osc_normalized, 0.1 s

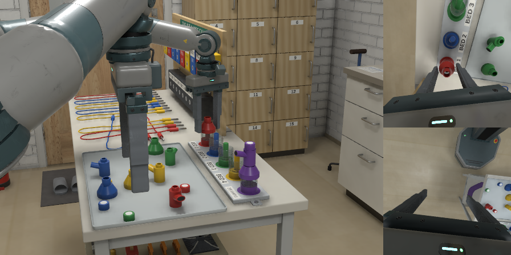R 445 -348 251, 0 0 -100, 0 100 0, 128. L 745 345 70, 0 0 -100, -94 -35 0, 58. Base. Camera 379 -1045 540, 21 93 -31, 97 -23 -1

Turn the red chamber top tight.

[0.000, 0.000, 0.000, 0.000, 0.000, 0.000, -1.00, 0.002, 0.004, -0.003, 0.000, 0.001, 0.265, 0.09, 0.000, 0.000, 0.000]
